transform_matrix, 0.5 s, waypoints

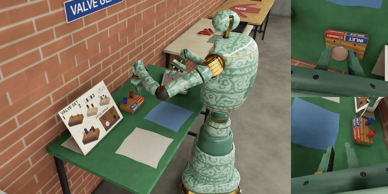R 397 -15 198, 20 76 -61, 85 18 49, 26. L 535 231 185, 13 -28 -95, 19 95 -26, 34. Base. Camera -281 1623 1151, 40 -74 -54, -88 -48 0
right matrix: -0.489 0.850 0.195 0.397 0.619 0.180 0.764 -0.015 0.615 0.494 -0.615 0.198; gripper: 0.026
left matrix: -0.974 0.187 0.130 0.535 0.144 0.948 -0.283 0.231 -0.176 -0.257 -0.950 0.185; gripper: 0.034
base: 0.000 0.000 0.000

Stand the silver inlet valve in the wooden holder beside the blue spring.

right matrix: -0.490 0.850 0.193 0.397 0.617 0.182 0.766 -0.015 0.616 0.494 -0.613 0.198
left matrix: -0.960 0.250 0.128 0.579 0.247 0.968 -0.033 0.253 -0.132 0.000 -0.991 0.171; gripper: 0.025
